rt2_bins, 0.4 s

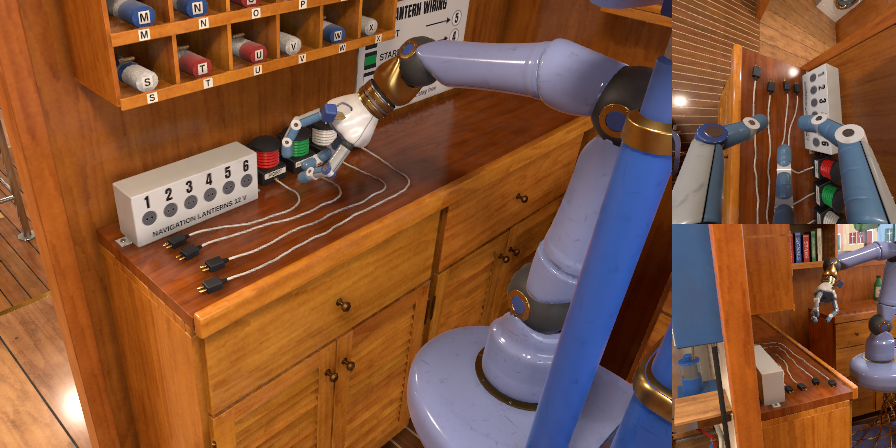R 453 158 204, 48 52 -71, 86 -44 26, 38, tips 0 -29 147, 23 13 147, -23 13 147. Base. Camera -248 764 691, 59 -59 -55, -68 -73 4

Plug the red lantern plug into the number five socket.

0 158 193 125 113 129 154 219 128 133 127 123 125 126 133 125 126 128 128 128
